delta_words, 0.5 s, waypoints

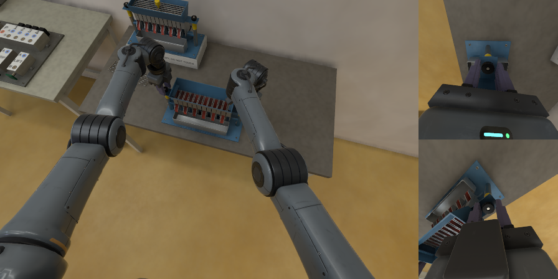R 143 694 414, 0 100 0, 71 0 -70, 34. L -195 693 509, 0 100 0, 43 0 90, 35. Base. Camera 867, 0 93 36, 100 0 0

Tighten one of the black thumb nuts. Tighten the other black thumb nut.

R left 1 ccw 67 L right 0 ccw 67 B500500500
